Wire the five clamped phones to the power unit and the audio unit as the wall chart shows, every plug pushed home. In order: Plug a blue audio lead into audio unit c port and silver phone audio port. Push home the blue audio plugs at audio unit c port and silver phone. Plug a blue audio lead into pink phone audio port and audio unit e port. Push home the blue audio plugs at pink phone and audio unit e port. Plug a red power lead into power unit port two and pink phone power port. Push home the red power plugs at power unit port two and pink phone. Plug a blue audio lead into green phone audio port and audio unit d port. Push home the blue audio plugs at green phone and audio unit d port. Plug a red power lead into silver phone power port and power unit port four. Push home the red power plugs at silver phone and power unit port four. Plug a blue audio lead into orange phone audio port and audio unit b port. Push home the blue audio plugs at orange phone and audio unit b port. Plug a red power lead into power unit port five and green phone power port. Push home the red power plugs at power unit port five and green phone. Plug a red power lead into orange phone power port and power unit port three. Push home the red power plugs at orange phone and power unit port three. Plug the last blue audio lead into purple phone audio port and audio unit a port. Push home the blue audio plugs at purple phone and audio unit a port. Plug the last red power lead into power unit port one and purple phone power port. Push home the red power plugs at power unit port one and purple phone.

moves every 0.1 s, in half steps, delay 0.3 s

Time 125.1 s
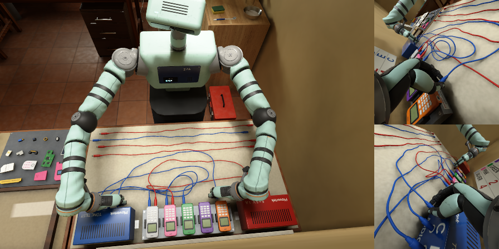C559 R445712285500600500600500510005t513529605i520547605m505547605e413669351 L543712292500600500600500503005t514468604i520450605m505451604e589669359

R502498495 L501498493
R502500495 L503500492
R501498497
hold
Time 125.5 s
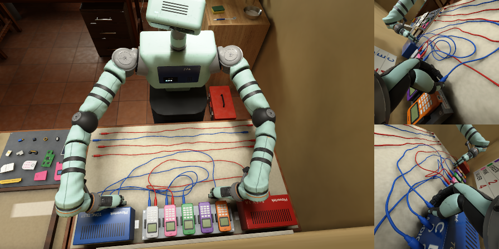C559 R445712284500600500600500510005t513529605i520547605m505547605e415668350 L543712291500600500600500503005t514468603i520450605m505451604e588669358

hold
R500498500t500512496i498494498m500494497 L502498499t499490496i499505498m500506497
R499498503t500504499i499498499m500498499 L501498502t499497499i500502499m500502499
Rt500499500i500501500m500501500 Lt500501500i500499500m500499500
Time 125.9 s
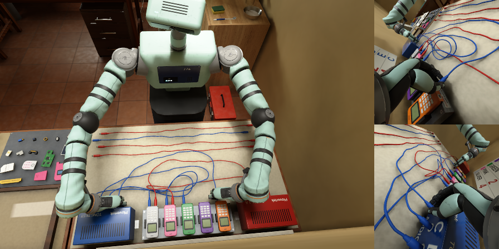C559 R445712283500600500600500510005t514529605i521547605m505547605e415668350 L543712291500600500600500503005t515468603i520450605m505451604e587669358

R499496503497500499500t500499500 L501498502t500501500i500499500
R499498507488500498500t500498500i500502500m500501500 L500498506488500498500t500502500i500498500m500498500
R499498513478500499500t500498500i500502500m500502500 L499498513478498499500t500502500i500498500m500498500
R499496518471500497500t500496500i500505500m500505500 L499498518471498499500i500498500m500498500
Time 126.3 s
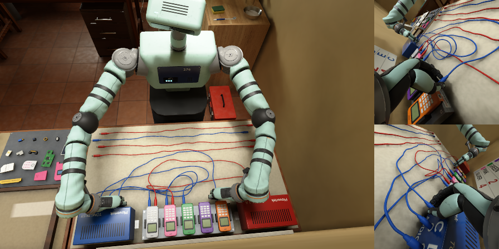C559 R445712283500600499600500510009t514527605i520549605m506548605e414668351 L543712291500600500600500503008t515470604i521449605m506449605e588669358

R500498520466502497500t499498500m499506500 L500498520465498500500t500501500
R500500520465502495500m500504500e443520544 L500498520464498498500t499502500e549514534
R499500518465500495500 L499498518464498498500t499502500e542512532
R499500518464500496500 L499500518465500500500t499503500m500499500
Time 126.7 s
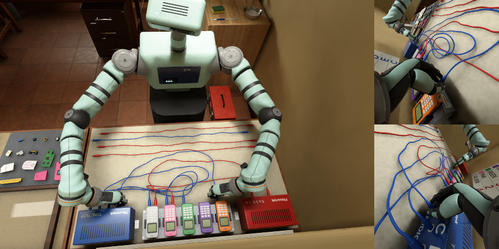C559 R445712285501598478600501509016t514524605i520553605m505553605e400673359 L543712293502598478600499505012t515471604i521447605m506447605e600672365

R499500518464502496500 L499500518465500500500
R499500518465502495500 L501502517464498498500
R498500516465500495500 L500502515464498498500t499501500
R499500513471500497500 L497500514470498500500t499501501
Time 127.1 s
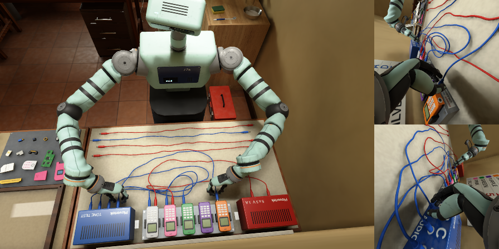C559 R444712288503588452600500508017t513524605i520554605m506554605e389677370 L543712295503588453600499506015t514474604i521447605m506447605e609676373

R500500511475500498500 L498498512476498499500
R501500508 L500498506487500499500
R500498504496500500500
L501500502
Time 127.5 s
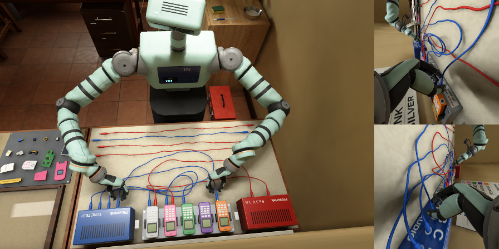C559 R444712290505574433600500508017t513524605i520554605m506554605e384682379 L543712298505574433600500508016t513476605i521446605m506446605e614680379

R501498502
hold
hold
hold
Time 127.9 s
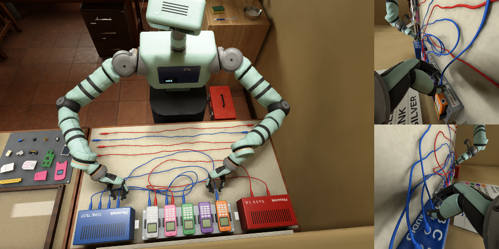C559 R444712290505573432600500508017t513524605i520554605m506554605e384683380 L543712298505573432600500507016t513476605i521446605m506446605e614681380

R503498501
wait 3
R502498504t500507500i500495500m500495500 L500498504t500494500i499504501m500504501
R502500504502500499500 L500500504498500501500
Rt500507500i499495500m500495500 Lt500494500i500505500m500505500
Rt500506500i499494500m500495500 Lt500494500i500507500m500506500
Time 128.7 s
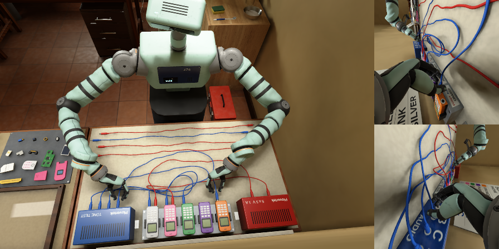C559 R444713290505573432600500508017t513524605i520554605m506554605e384683380 L543712298505574432600500507016t513475605i521447605m506446605e614681380

Rt500506500i500495500m500495500 Lt500494500i500507500m500506500
Rt500501499i500494500m500494500 Lt500494500i500507500m500506500
Ri500494499m500499499 Lt500495498i499505498m499503498
Ri500494499 L501498502t501487495i498508497m499507496
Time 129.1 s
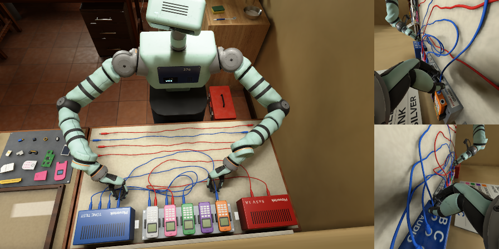C559 R444713290506573432600499508003t513532605i520547606m506548606e384683380 L542713298505573432600500507003t513468605i520453606m506453606e614681380

Rt500507498i499497499m499497498 Lt501481492i497510496m499510495
Rt501514496i498496498m499494498 Lt502480492m499511495
R500496496t501516495i498496498m499493498 L503498497t501482494i498508497m499510496
R501496491t501511497i499497499m500495498 L502498490t500489497i499505499m499506498
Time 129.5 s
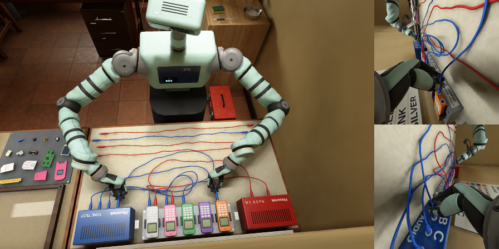C559 R445713290506573432600500508001t513530605i521541605m506546605e384683380 L542713298505573432600500507000t513467605i520458605m506454606e614681380

R501498491 L504498490t500490497m499505498
Rt500512496i499496498m499493497 Lm498506498
Rt500514495i498495497m499492496 Lt500488496
Rt500515494i498494497m499491496 Lt500486495i498505498m499507497
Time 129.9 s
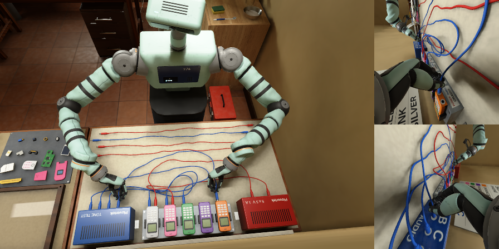C559 R444713290506573432600499508000t513533605i520542605m506547606e385683379 L542712298505573432600501507000t514467606i521458606m507455606e614681379

Rt501516494 Lt500485495m499508496
Rt501518493i498493497m499489495 Lt500484495i498506498
Lt500483494m499509496
L503500492t501482493i497507497
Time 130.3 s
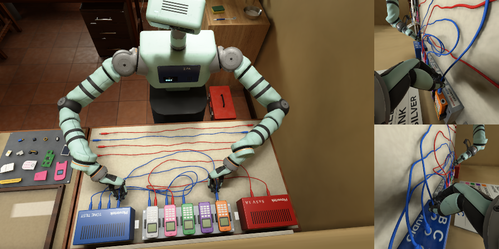C559 R444713290506573432600499508000t514534605i520542605m506547606e385683379 L543712298505573432600501507000t514468606i521459605m506454607e614681379

R501500491 L504502490t501481493i497508497m499510495
R499500487 L506502484t501480492m498511494
R499502481 L507502482t501479492i497509496m498512494
R500502478 L506504478
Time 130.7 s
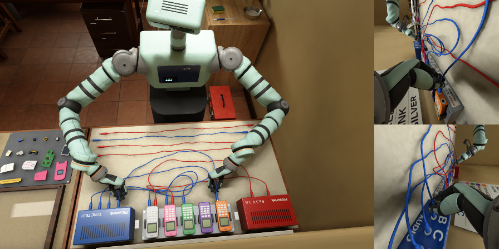C559 R444713290506573432600499508000t514534605i520542605m506547606e385683378 L542712297504573432600501507000t514467605i521458606m506454607e614681379

R500502480 L507506475
R501504482
R500502485 L510504478499498498500
R500500485 L510502478
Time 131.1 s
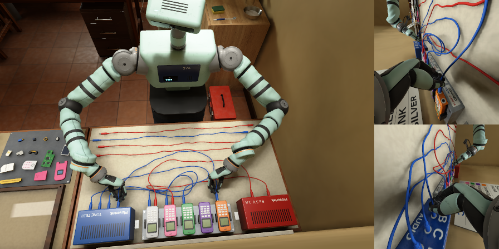C559 R444713288506573432600499508000t514534605i520542605m507547607e386684377 L542712297504573432600501507000t515466605i521458606m507453607e613681378

R502500484 L506502478
R505502485 L503504477
R503502486
R500504485500502500500 L505506485
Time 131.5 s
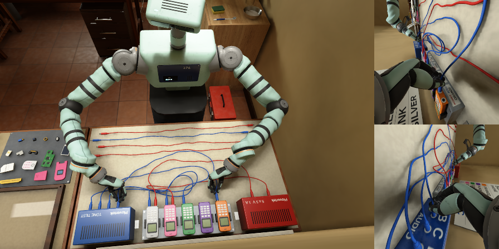C559 R444712288506573432600499508000t514534605i520542605m507547607e386684377 L543712296505573432600500507000t515465605i522457606m508452607e613681378

hold
hold
L507506486
hold
hold
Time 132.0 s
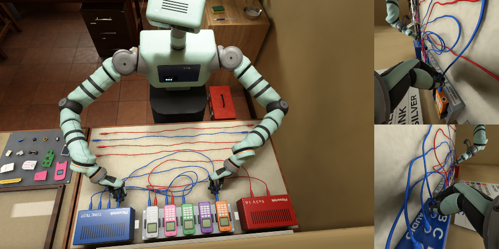C559 R444712288505573432600500508000t515534605i520542605m507547606e386684377 L543712296505573432600500507000t515466605i522458606m508453607e613681378

L507506482
L507508482
L507510482
L509506481
L511504480
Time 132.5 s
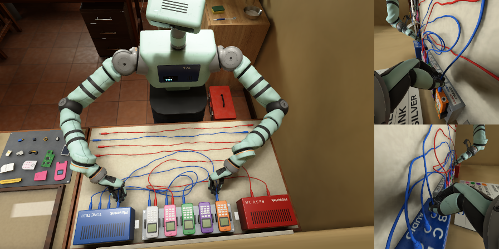C559 R444712288506573432600500508000t515534605i520542605m507547607e386684377 L543712296504573432600500507000t515465605i522458606m508453607e613681378

L507502482
L503504481
L505506481
L507506482
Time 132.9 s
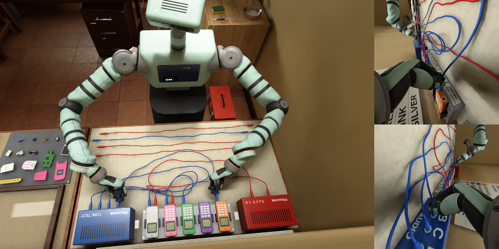C559 R444713288506573432600500508000t515534605i520542605m507547607e386684377 L543712296504573432600500507000t515465605i522457606m508452607e613681378

hold
hold
R502502490t500515494i498494498m498490495 L506504489t499483493i496508497m497511494
R500500496t499505497i500501500m499497497 L502502495t499494496i498501499m498505496
R501498502t498494500i500510501m500505499 L501498502t498506499i499492500m499497498
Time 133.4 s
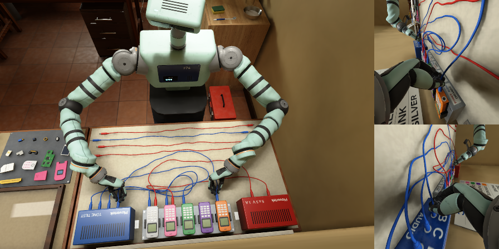C559 R444712288506573432600500508000t515534605i520542605m507547607e386684377 L543712296504573432600500507000t515465605i522457606m508452607e613681378

R500496506t499490500i501512501m500507499 L500496506t499510499i500488500m500493498
Rt499489500i500513500m500508500 L500494506t499511500i500487500m500492499
R501490508500500500500t499493500i500506500m499505500 L499490509500500500500t499508500m499494500
R500478511509500501500t500498500m499501500 L500478511509500501500t500503500i500497500m499498500
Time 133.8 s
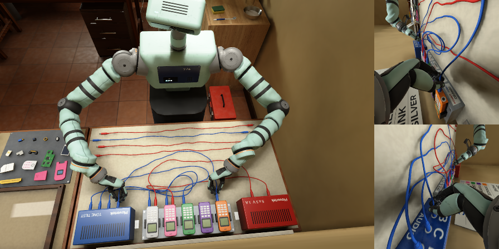C559 R444713288505574433600500507008t513530604i520549606m506551605e385683378 L543712296505573432600500507006t513469604i520452605m507450605e614681379

R498464512519500503500 L501466513520500502500
R497458512527502502500i500499500 L504458514528498504500i500501500
R495456515533504501500 L507456517532496504500
R491464519535506500500 L514464522535494505500
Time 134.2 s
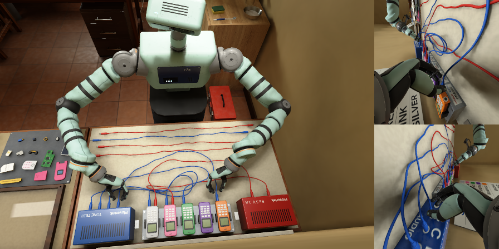C559 R444709290504578438600500507019t513524604i520555606m505555605e384679377 L543708298505578438600500507019t513477604i520444605m506445605e614677378

R484478524535510500500 L524478527533490506500
R481486527534512499500 L528488531533488506500
R479492528532514499500 L533492532533486506500
R478496529530516498500 L536496533531484506500
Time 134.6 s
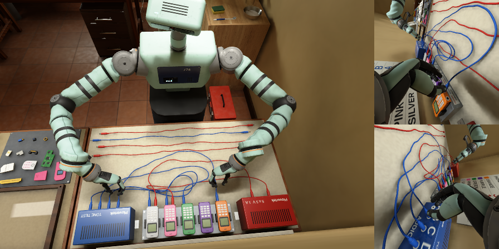C559 R442703295502592460600499502018t513524604i520554606m505555605e385670373 L546702303504591459599501513019t513477604i520445605m506445605e615668376

R476496530530520498500 L536496535527480508500
R473496533525524498500 L538496538523476508500
R474494535518528497500 L541498539519472505500
R474496537514532496500 L539498542515468505500
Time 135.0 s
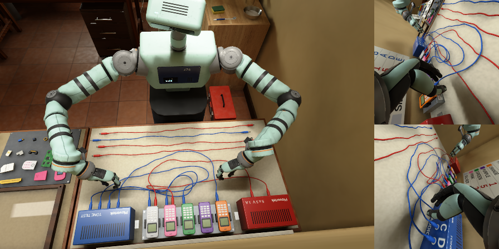C559 R436702302500599483599498488018t513524604i520554606m505555605e383665375 L554701311503598482597502526019t513477604i520445605m506445605e619664380

R474496537512532497500 L538496543510466504500
R474496535508534499500 L538496538508466503500
R475498532504534498500 L537498536505466502500
R476498532504534498500 L535498537503466501500
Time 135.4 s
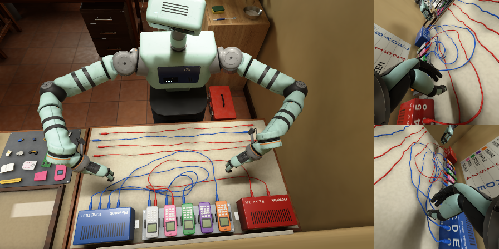C559 R430702310500600495594499465018t513524604i520554606m505555605e377660383 L562701320501600494587502549019t513477604i520445605m506445605e627659390

R477496534502534499500 L533498536502466499500
R477496534500534500500 L533498536500466500500
R478496531500534500500 L533496536500466500500
R478498531500534500500 L532496534500466500500
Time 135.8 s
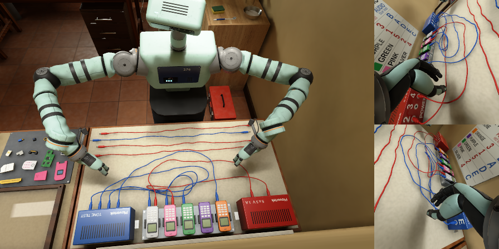C559 R425702317499600497581499441018t513524604i520554606m505555605e372651394 L570701328502600497571501570019t513477604i520445605m506445605e632652402

R478498531500534500500 L531498532500466500500
R478496529499534498500 L532498534501466502500
R478496531501534497500 L533496536501466502500
R476496532502534499500 L532496534500466500500
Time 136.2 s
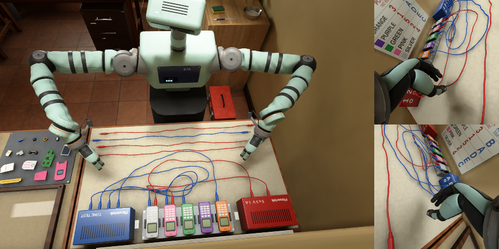C559 R420702323499600497562499422018t513524604i520554606m505555605e371640404 L577701335502600497550501586019t513477604i520445605m506445605e634645413

R476496532502534499500 L532498534500466500500
R478496531502536499500 L532498534503466501500
R478498529502536499500 L532498534503466501500
R478504529502534499500 L532504534501466502500
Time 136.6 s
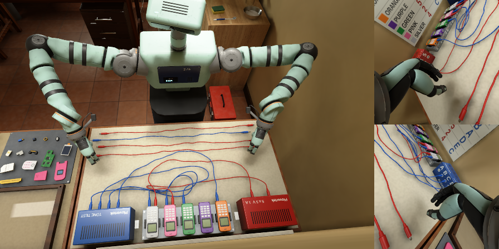C559 R415701330499600498540499408018t513524604i520554606m505555605e374629411 L585701343502600498526502597019t513477604i520445605m506445605e634637423

R479510528502532499500e506486515 L529510533501466502500
R485524521501524497500 L522524526503476501500
R490534513501516497500 L513534514503486501500
R496522506 L505524507
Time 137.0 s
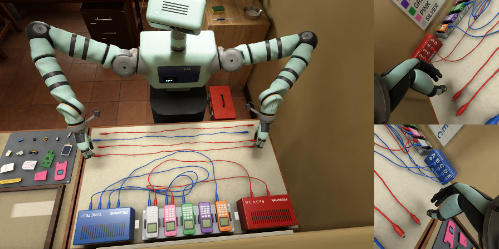C559 R410703336500600500514500401018t513524604i520554606m505555605e377622416 L592703350501600499499501600019t513477604i520445605m506445605e632631430

R499506503 L502506504500498500500
hold
hold
hold
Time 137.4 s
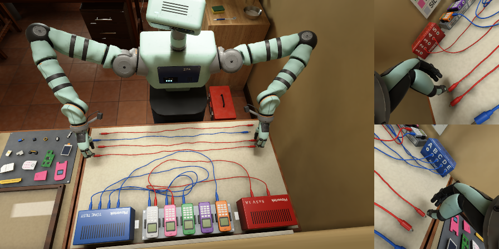C559 R409708338501600500507500400018t513524604i520554606m505555605e376624415 L593708352500600500493500600019t513477604i520445605m506445605e632632429

hold
L500498500
R498498501
hold
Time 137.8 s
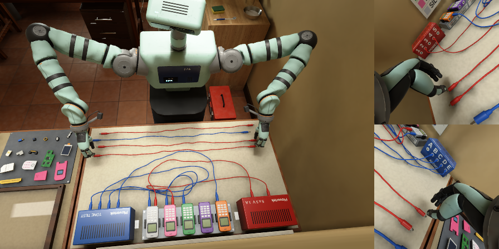C559 R409708338501600500507500400018t513524604i520554606m505555605e376624415 L593708352500600500493500600019t513477604i520445605m506445605e632632429

hold
R501518502499500503500 L501518502
R501540502 L501540502
R501548502 L498550501
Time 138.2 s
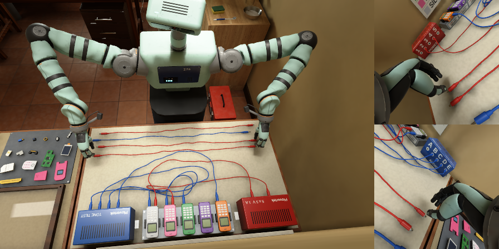C559 R409708338501600500507500400018t513524604i520554606m505555605e376624415 L593708352500600500493500600019t513477604i520445605m506445605e632632429

R501548502 L498550501
R501538502 L501538502
R501526502 L501526502
R500512504 L499512503
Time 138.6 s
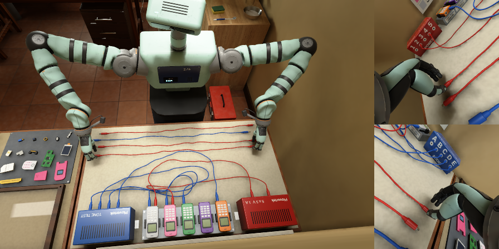C559 R409718338500600500507500400018t513524604i520554606m505555605e373632411 L593718351500600500493500600019t513477604i520445605m506445605e634639425

hold
R501502502 Lt500496499i499502499m499501499
L501500502t501490498i499505499m499504499
R501502502500498500500t500499500 Lt501484495i499508498m499507498
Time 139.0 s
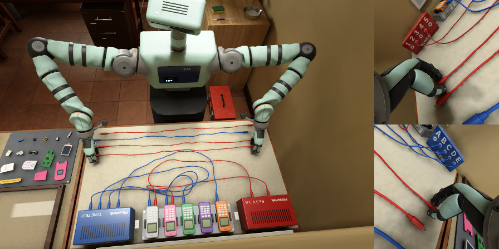C559 R409722338500600500507500400018t513525604i520555606m505555605e372634410 L593722352500600500493500600018t513476604i520445605m506445605e635641424

hold
Lt500494498i500504499m500503499
Rt500502500i500497500m500498500 Lt500499500i500502500m500501500
R499500503t500504500i500495500m500495500 Lt501495499i499504499m500503499
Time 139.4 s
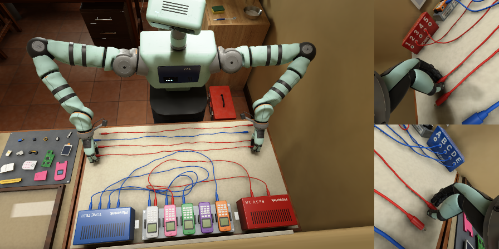C559 R409722338500600499508499400018t513524604i520554605m505555605e372635410 L593722352500600500493500600006t513468602i519449604m505449604e635642423

R499498503i500494500 Lt501491497i499505498m500505498
Rt500504500i500493499m500495500 Lt501490496i499506498m500506498
Rt500504500i499493499m500495500
Rt500502500i499493499m500495500 Lt501490497
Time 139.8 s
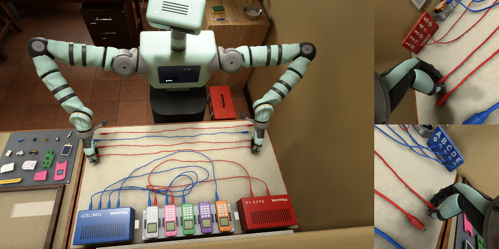C559 R409722337500600499508499400012t513527604i521552606m505551605e372634410 L593722351500600500493500600006t513469603i519450604m505449604e635642424

Rt500503499i499498499m500499499
Rt501509497i499496498m500497498 Li499506498
Rt502516494i498494497m500494496
Rt502516494
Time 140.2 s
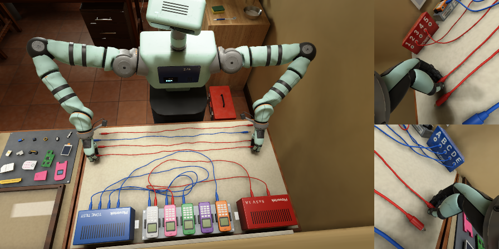C559 R409722338500600499508499400007t513528605i520547606m505548606e372634410 L593722352500600500493500600006t513468603i519450604m505450604e635641424

Ri499492497m499493496
Ri499492497m499493497
hold
R501494502 L501494502
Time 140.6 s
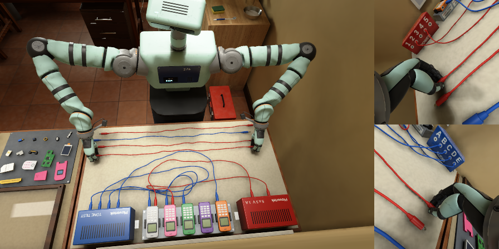C559 R409722338500600500508500400006t513530604i520547605m505548605e372634410 L593722352500600500493500600006t513468603i519450604m505450604e635641424

R501472502 L501472502t501489496i500507498m500506498
R501448502 L498448501
R506432500500498500500 L497434499500504500500
R516430497500492500500 L497432493500510500500
R543448488500482500500 L490448481500520500500
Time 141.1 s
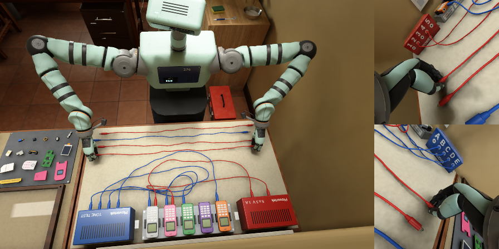C559 R409716337500600500508500400006t513530604i520547605m505548605e373630412 L593717351500600500493500600005t513468603i520451604m505450604e634638426

R569472477500472500500 L485470469500530500500
R580488473500466500500 L481484465500534500500t502488496
R582496472500464500500 L481494465500534500500
R582496474500464500500 L481496467498536501500
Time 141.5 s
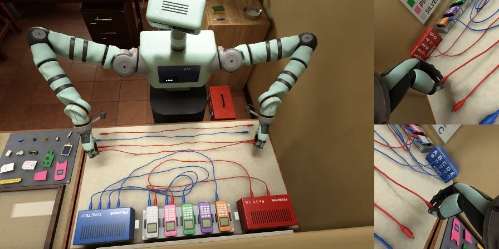C559 R418705335499600500521500402006t513530604i520547605m505548605e374630411 L591706347500600500508500600005t513468603i520451604m505450604e633635427

R583496476499464498500 L482496468498536501500
R584496477499466498500e514574427 L483496470500534500500
R583496476500466500500 L482498468500534500500e501526461
R582496474498464501500 L482498468500534500500
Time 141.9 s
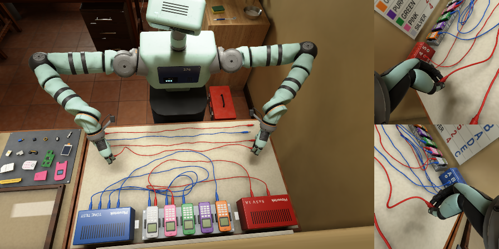C559 R437705328499600500547500412006t513530604i520547605m505548605e371649397 L587705339500600500534500594005t514468604i520451604m505450604e634641420

R582498474497464499500 L481496467498534501500
R580498475499466498500 L481496467498534501500
R581496476499466498500 L482496468499536498500
R581496476499466498500 L482496468499536498500
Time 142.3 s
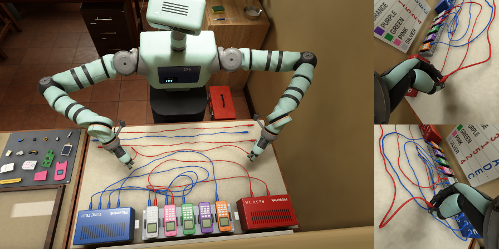C559 R455705322499600499570500428006t513530604i520547605m505548605e379662380 L583705331500600500558500582005t514468604i520451604m505450604e634647411

R581496476500466500500 L482496468498534501500
R580496475500466500500 L482496468498534501500
R580496475499466498500 L482498468500534500500
R581496476497466499500 L480496467500534500500
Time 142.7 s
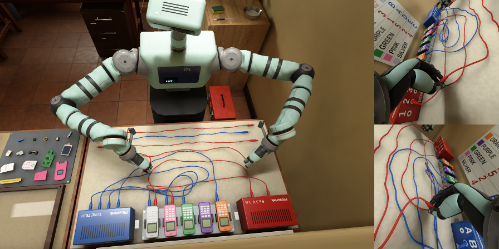C559 R474705316499600500586501449006t513530604i520547605m505548605e392669365 L579705324500600500578500563005t514468604i520451604m505450604e632654401

R581496476497466499500 L480496467497534499500
R580496475499464498500 L480496469497534499500
R580496475499464498500 L482496468500532500500t502487495i498507498m499506498
R580496475497466499500 L481498465500534500500
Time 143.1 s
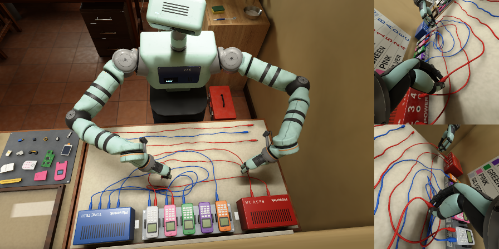C559 R493705309500600500597500474006t513530604i520547605m505548605e410672353 L575705316500600500592500540005t514468604i520451604m505450604e626660390

R574502471497470499500 L481504460499532498500
R555518461498478501500 L488518455499524498500
R532530454498488501500 L492530451499516498500
R514526455499496498500 L497526456
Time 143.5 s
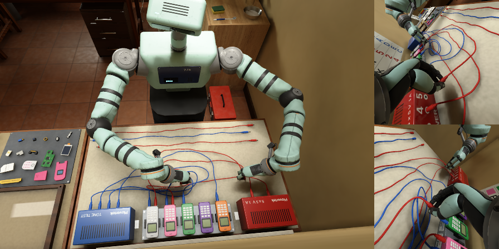C559 R511705303500600500600500501006t513530604i520547605m505548605e432672346 L571705307500600500599500515005t514468604i519450605m505451604e617664377

R501516462 L498514464
R496504480 L499504481
R494498496
hold
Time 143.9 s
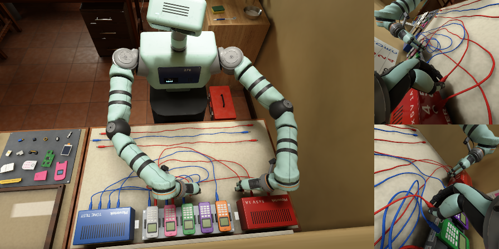C559 R516711293500600501600500508005t513530604i520547605m505548605e447672345 L570711297500600500600500507005t514468604i519450605m505451604e606667368

R497498503498500501500
L499496503
Lt500487495
R497496503t501515495
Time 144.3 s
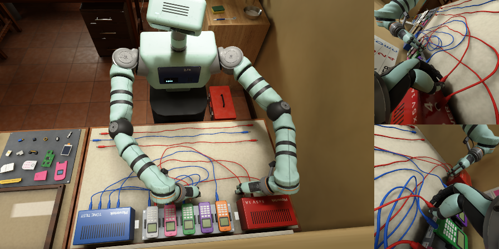C559 R516712292500600500600500507005t513530604i520547605m505548605e448672345 L570712296500600500600500508005t514468604i519450605m505451604e605667367

R495496504 L495494504
R495496504
hold
hold
